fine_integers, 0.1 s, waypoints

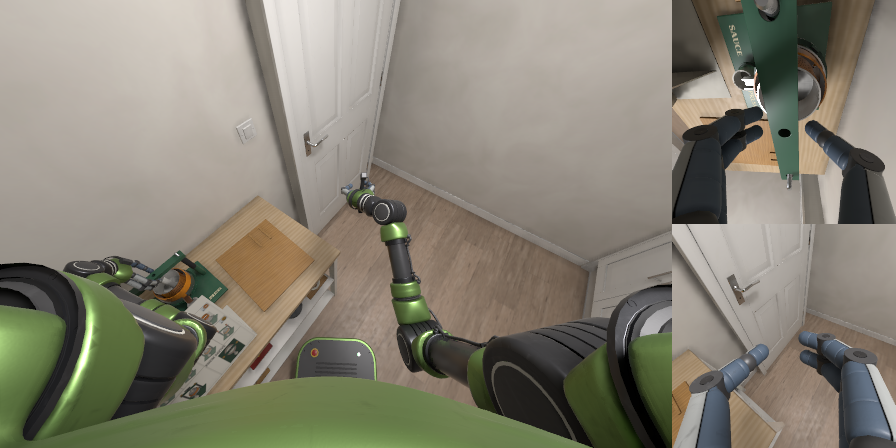R 660 -56 379, 87 3 -49, 5 -100 1, 33, tips 0 -26 145, 12 24 147, -12 25 146. L 346 682 215, 13 -21 -97, 70 71 -6, 46, tips 0 32 146, 12 -31 147, -12 -31 147. Base. Head 2 58. Camera 102 5 1009, 53 2 -85, 3 -100 0
66014,-5617,37858,-27000,-718,-15790,3298,0,-2562,14519,1151,2429,14654,-1151,2463,14620,34639,68200,21468,11057,27093,-2184,4634,0,3238,14565,1151,-3135,14680,-1152,-3077,14670,0,0,0,340,10129

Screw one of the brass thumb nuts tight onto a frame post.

65978,-5532,37795,-26995,-715,-15791,3229,0,-2569,14515,1152,2482,14646,-1152,2474,14613,34675,68237,21840,11102,27143,-2234,4574,0,3229,14585,1152,-3122,14700,-1152,-3091,14663,3,14,-12,344,10128
